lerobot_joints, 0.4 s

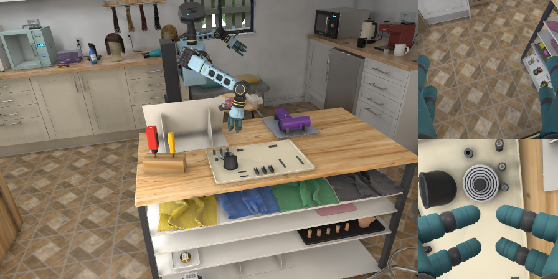R joints 50 126 -81 96 -78 74 70, 133 -661 129, -24 -5 -97, 16 98 -9, 12, tips 19 -14 109, 19 15 109, -19 15 109, -19 -15 109. L joints 84 99 -66 139 -100 53 -60, 463 276 315, 75 -25 -61, -32 -95 0, 112, tips 19 66 131, 19 -66 131, -19 -66 131, -19 66 131. Torso joints 686. Base. Camera -185 -1964 793, 14 88 -46, 98 -18 -6
{"right_j1.pos": 50.0, "right_j2.pos": 126.1, "right_j3.pos": -81.3, "right_j4.pos": 96.0, "right_j5.pos": -78.4, "right_j6.pos": 74.3, "right_j7.pos": 70.1, "right_grip.pos": 11, "right_thumb_x.pos": 18.6, "right_thumb_y.pos": -14.2, "right_thumb_z.pos": 108.9, "right_index_x.pos": 18.6, "right_index_y.pos": 14.5, "right_index_z.pos": 108.8, "right_middle_x.pos": -18.6, "right_middle_y.pos": 14.8, "right_middle_z.pos": 108.8, "right_ring_x.pos": -18.6, "right_ring_y.pos": -14.7, "right_ring_z.pos": 108.7, "left_j1.pos": 83.5, "left_j2.pos": 98.5, "left_j3.pos": -66.3, "left_j4.pos": 139.1, "left_j5.pos": -99.7, "left_j6.pos": 52.7, "left_j7.pos": -60.3, "left_grip.pos": 100, "left_thumb_x.pos": 18.6, "left_thumb_y.pos": 66.0, "left_thumb_z.pos": 131.1, "left_index_x.pos": 18.6, "left_index_y.pos": -66.1, "left_index_z.pos": 131.0, "left_middle_x.pos": -18.6, "left_middle_y.pos": -66.1, "left_middle_z.pos": 131.0, "left_ring_x.pos": -18.6, "left_ring_y.pos": 66.1, "left_ring_z.pos": 131.0, "t1.pos": 685.8, "forward.pos": 0.0, "left.pos": 0.0, "turn_left.pos": 0.0}

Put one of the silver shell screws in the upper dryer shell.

{"right_j1.pos": 53.7, "right_j2.pos": 129.8, "right_j3.pos": -99.5, "right_j4.pos": 97.2, "right_j5.pos": -70.8, "right_j6.pos": 65.1, "right_j7.pos": 79.3, "right_grip.pos": 11, "right_thumb_x.pos": 18.6, "right_thumb_y.pos": -13.9, "right_thumb_z.pos": 108.6, "right_index_x.pos": 18.6, "right_index_y.pos": 14.2, "right_index_z.pos": 108.2, "right_middle_x.pos": -18.6, "right_middle_y.pos": 14.1, "right_middle_z.pos": 108.3, "right_ring_x.pos": -18.6, "right_ring_y.pos": -14.8, "right_ring_z.pos": 109.0, "left_j1.pos": 83.5, "left_j2.pos": 98.4, "left_j3.pos": -66.4, "left_j4.pos": 139.1, "left_j5.pos": -99.9, "left_j6.pos": 52.7, "left_j7.pos": -60.2, "left_grip.pos": 100, "left_thumb_x.pos": 18.6, "left_thumb_y.pos": 66.1, "left_thumb_z.pos": 131.0, "left_index_x.pos": 18.6, "left_index_y.pos": -66.1, "left_index_z.pos": 131.0, "left_middle_x.pos": -18.6, "left_middle_y.pos": -66.1, "left_middle_z.pos": 131.0, "left_ring_x.pos": -18.6, "left_ring_y.pos": 66.2, "left_ring_z.pos": 131.0, "t1.pos": 686.2, "forward.pos": 0.1, "left.pos": 0.0, "turn_left.pos": 0.0}
